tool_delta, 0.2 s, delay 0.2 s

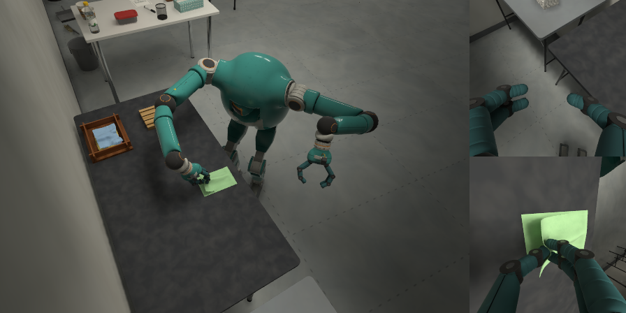R -93 1093 731, 43 88 21, 78 -48 40, 0, tips 0 -5 146, 12 5 147, -12 6 147. L 349 948 630, -11 82 -57, -98 0 19, 56, tips 0 37 134, 12 -36 136, -12 -36 136. Base. Camera 1136, 3 78 62, 100 -4 0

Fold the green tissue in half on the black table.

R499498503507500500524t500484499i500516499m500514499 L500500500t500501500i500500499m500500500 B500500500
